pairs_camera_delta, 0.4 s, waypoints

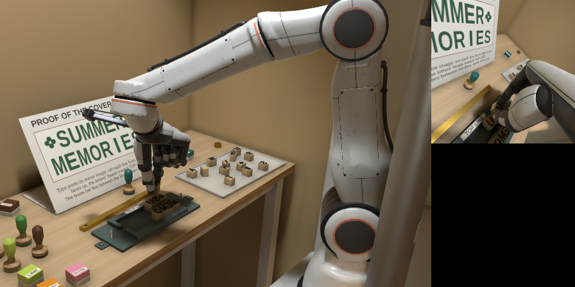R -148 93 1090, -5 90 42, 29 -39 87, 4, tips 22 48 177, 23 83 178, 9 64 89, -14 61 79, -31 60 72. Base. Camera 571, 5 -93 -37

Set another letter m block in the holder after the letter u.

position x=-31 y=+27 z=-54 rotation rx=-2.7 ry=+18.9 rz=+6.7 grip=-4 thumb thumb_x=+1 thumb_y=+10 thumb_z=-2 index index_x=+2 index_y=-10 index_z=-3 middle middle_x=+0 middle_y=+0 middle_z=+0 ring ring_x=+0 ring_y=+0 ring_z=+0 little little_x=+1 little_y=+0 little_z=+0 | base forward=+0 left=+0 turn_left=+0.0
